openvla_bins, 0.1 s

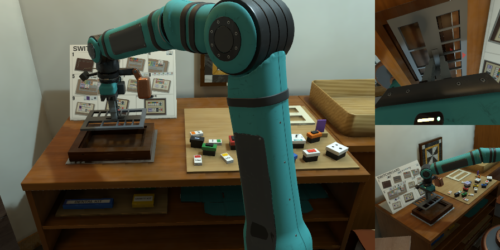R -244 -34 1038, 2 88 47, -4 -47 88, 13. Camera 1318, -1 -89 -46

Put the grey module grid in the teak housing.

128 136 122 129 128 127 0
